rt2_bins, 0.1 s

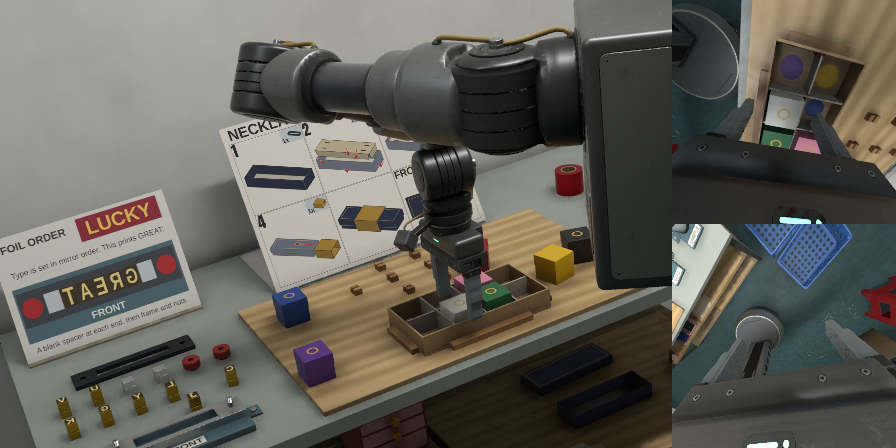R 445 -388 381, 0 0 -100, 0 -100 0, 110. L 358 364 63, 0 0 -100, 83 55 0, 80. Base. Camera -1021 213 832, 89 20 -41, 15 -98 -16

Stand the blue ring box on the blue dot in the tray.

0 128 128 128 128 128 128 0 130 135 140 128 128 124 69 128 128 128
